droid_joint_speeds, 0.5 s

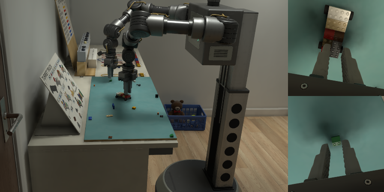R joints 95 32 -127 84 -56 8 -13, 568 -316 51, 0 0 -100, -39 -92 0, 22. L joints 94 -6 -120 88 -60 5 -41, 480 -7 57, 0 0 -100, -70 -72 0, 20. Torso joints 760. Base. Camera 610 1609 668, -13 -92 -36, -99 12 4

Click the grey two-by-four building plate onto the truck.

[0.00, 0.00, 0.00, 0.00, 0.00, 0.00, 0.00, 0.80, 0.00, 0.00, 0.00, 0.00, 0.00, 0.00, 0.00, 1.00, 0.000, 0.000, 0.000, 0.000]
